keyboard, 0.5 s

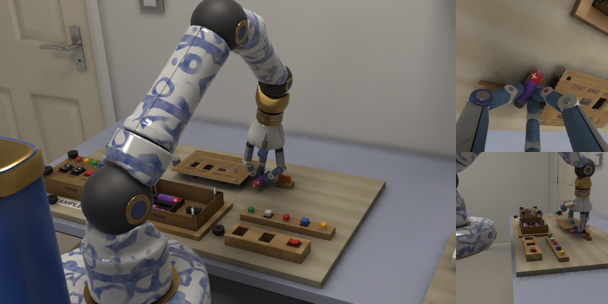R 29 715 1338, -16 98 13, -76 -21 62, 9, tips 0 -22 147, 6 5 146, -6 5 146. Base. Camera 766, -3 44 90, 100 7 0

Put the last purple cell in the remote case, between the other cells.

> a23 r36 s8 k2 e8 x9
